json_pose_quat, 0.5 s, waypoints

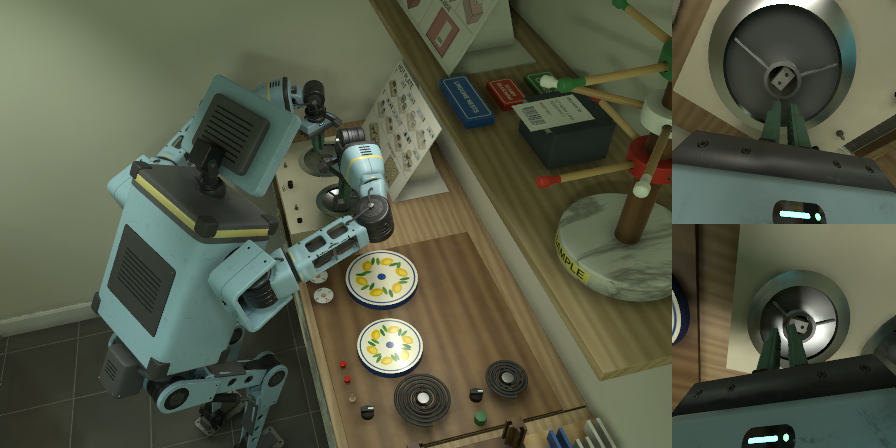R 539 -75 100, -14 5 -99, 4 100 5, 12. L 649 162 99, -1 0 -100, -100 2 1, 11. Base. Camera -423 -1165 1420, 46 54 -70, 73 -69 -6
{"right": {"position": [0.539, -0.075, 0.100], "rotation": [0.072, -0.020, -0.997, -0.025], "gripper": 0.012}, "left": {"position": [0.649, 0.162, 0.099], "rotation": [0.006, 0.700, -0.714, -0.003], "gripper": 0.011}, "base": [0.000, 0.000, 0.000]}

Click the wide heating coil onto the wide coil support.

{"right": {"position": [0.574, -0.079, 0.100], "rotation": [0.140, -0.320, -0.935, -0.057]}, "left": {"position": [0.616, 0.127, 0.101], "rotation": [0.003, 0.702, -0.713, -0.004]}}
